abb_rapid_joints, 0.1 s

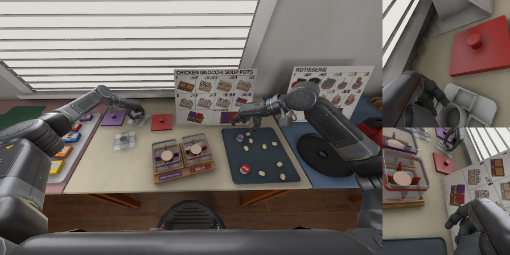R joints 42 58 -32 116 84 -76 -17, 416 -221 162, 0 0 -100, 50 86 0, 39, tips 16 9 124, 15 83 126, 7 44 74, -10 40 66, -21 39 60. L joints 72 40 -82 47 115 -55 -63, 611 313 26, 0 0 -100, -58 82 0, 22, tips 15 -21 124, 16 -71 125, 6 -44 71, -10 -41 63, -21 -40 57. Torso joints 303. Base. Head -1 50. Camera 86 -1 587, 62 -1 -79, -1 -100 0
T_ROB_R: MoveAbsJ [41.9,57.7,-31.6,115.9,83.8,-75.9,-17.3], vmax, fine, tool0;
T_ROB_R: g_MoveTo 39.3;
T_ROB_R: Set_thumb [15.5,9.2,124.5];
T_ROB_R: Set_index [15.1,83.3,125.6];
T_ROB_R: Set_middle [6.6,43.7,73.9];
T_ROB_R: Set_ring [-9.9,40.2,66.1];
T_ROB_R: Set_little [-21.2,39.4,59.6];
T_ROB_L: MoveAbsJ [72.0,40.4,-81.6,47.1,115.2,-54.6,-62.6], vmax, fine, tool0;
T_ROB_L: g_MoveTo 21.8;
T_ROB_L: Set_thumb [14.9,-20.6,123.9];
T_ROB_L: Set_index [16.2,-71.0,124.6];
T_ROB_L: Set_middle [6.3,-43.8,71.3];
T_ROB_L: Set_ring [-9.7,-40.6,63.3];
T_ROB_L: Set_little [-20.9,-39.6,57.5];
Set_torso [302.7];
Set_base [0.0,0.0,0.0];
Set_head [-0.5,50.0];

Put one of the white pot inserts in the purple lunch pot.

T_ROB_R: MoveAbsJ [42.0,57.8,-31.6,116.0,83.8,-75.9,-17.2], vmax, fine, tool0;
T_ROB_R: g_MoveTo 38.9;
T_ROB_R: Set_thumb [15.5,8.9,124.5];
T_ROB_R: Set_index [15.1,83.5,125.6];
T_ROB_R: Set_middle [6.6,43.5,73.5];
T_ROB_R: Set_ring [-10.0,40.3,65.4];
T_ROB_R: Set_little [-21.8,39.4,59.2];
T_ROB_L: MoveAbsJ [75.0,42.4,-84.0,50.5,117.3,-55.7,-62.5], vmax, fine, tool0;
T_ROB_L: g_MoveTo 7.2;
T_ROB_L: Set_thumb [16.9,-41.4,118.9];
T_ROB_L: Set_index [17.4,-51.4,119.8];
T_ROB_L: Set_middle [6.3,-43.8,68.9];
T_ROB_L: Set_ring [-9.8,-40.6,60.9];
T_ROB_L: Set_little [-20.4,-39.8,56.3];
Set_base [-0.1,0.0,0.0];
